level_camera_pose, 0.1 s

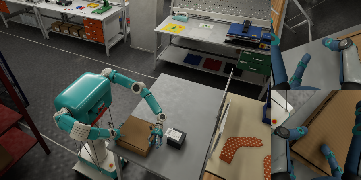R -156 1248 905, 27 78 57, 91 -1 -42, 37, tips 0 -28 122, 85 0 117, 0 22 120, -84 0 118. L 98 1212 772, -31 46 -83, -95 -23 23, 34, tips 0 24 123, 93 0 111, 0 -24 123, -102 0 102. Base. Camera 2131, -2 66 75, 100 3 0
R461812476527578557591499458037t500500500i500500500m500500500r500500500 L525803443469546417405477523034t500500500i500500500m500500500r500500500 B500500500

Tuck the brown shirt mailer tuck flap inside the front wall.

R461813476526578557591501458040t500502500i502500498m500507503r498500499 L524803443469546417406476522034i503500497r496500492
